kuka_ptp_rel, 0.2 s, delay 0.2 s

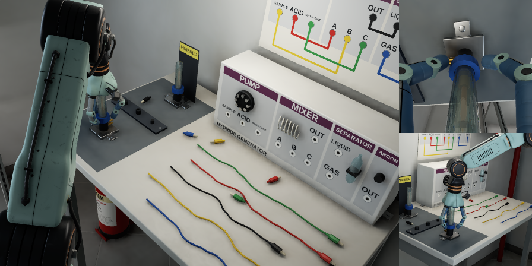R joints -60 36 82 -10 57 -92, 272 500 922, 1 1 -100, -92 38 0, 47, tips 0 -32 146, 27 16 147, -27 16 146. Torso joints 228. Base. Camera -63 -459 1641, 47 64 -61, 84 -53 8

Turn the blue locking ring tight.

PTP_REL {A1 -0.02, A2 0.00, A3 0.00, A4 -0.01, A5 0.00, A6 0.91}
GRIP(38.1)
